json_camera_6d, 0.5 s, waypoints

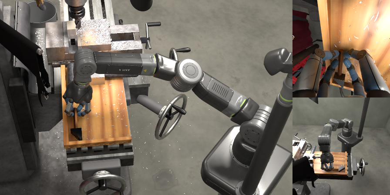R -266 50 1833, -23 68 70, 82 52 -23, 21, tips 0 -19 145, 18 3 145, 2 17 145, -20 -1 145. Camera 1481, 5 -64 -77
{"arm": {"position": [-0.266, 0.050, 1.833], "rotation": [0.523, -0.519, 0.676, 0.820, 0.524, -0.232], "gripper": 0.021, "thumb": [0.000, -0.019, 0.145], "index": [0.018, 0.003, 0.145], "middle": [0.002, 0.017, 0.145], "ring": [-0.020, -0.001, 0.145]}}

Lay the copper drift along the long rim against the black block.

{"arm": {"position": [-0.262, 0.057, 1.823], "rotation": [0.510, -0.466, 0.723, 0.774, 0.615, -0.151], "gripper": 0.036, "thumb": [0.000, -0.026, 0.146], "index": [0.026, 0.000, 0.147], "middle": [0.001, 0.025, 0.146], "ring": [-0.025, -0.001, 0.146]}}
